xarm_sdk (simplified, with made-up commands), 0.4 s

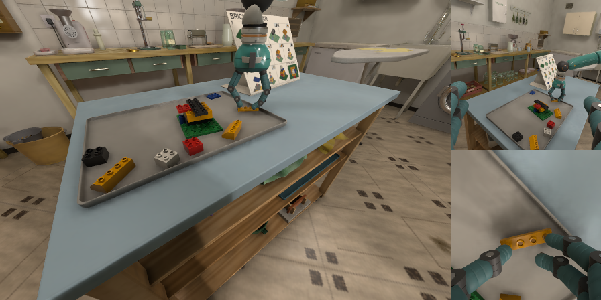R 421 -426 817, 0 -1 -100, -81 -59 1, 31, tips 0 -24 145, 12 30 147, -12 17 144. L 378 175 1135, 46 -89 -7, -89 -46 5, 126, tips 0 75 145, 12 -74 147, -12 -74 147. Base. Head -46 38. Camera 163 -62 983, 55 -57 -61, -72 -70 0
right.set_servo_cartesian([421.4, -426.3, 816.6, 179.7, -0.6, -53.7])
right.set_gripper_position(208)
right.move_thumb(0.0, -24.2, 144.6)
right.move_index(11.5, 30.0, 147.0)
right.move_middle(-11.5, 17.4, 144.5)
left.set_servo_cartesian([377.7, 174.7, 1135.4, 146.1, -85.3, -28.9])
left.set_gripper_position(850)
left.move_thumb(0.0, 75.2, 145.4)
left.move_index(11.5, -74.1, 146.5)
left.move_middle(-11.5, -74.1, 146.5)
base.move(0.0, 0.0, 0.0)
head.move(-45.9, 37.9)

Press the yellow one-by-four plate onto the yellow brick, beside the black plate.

right.set_servo_cartesian([430.8, -397.0, 833.0, 179.6, -0.1, -27.6])
right.set_gripper_position(97)
right.move_thumb(0.0, -11.6, 140.6)
right.move_index(11.5, 15.1, 143.5)
right.move_middle(-11.5, 14.9, 143.6)
left.set_servo_cartesian([377.5, 174.9, 1135.5, 146.3, -85.4, -29.1])
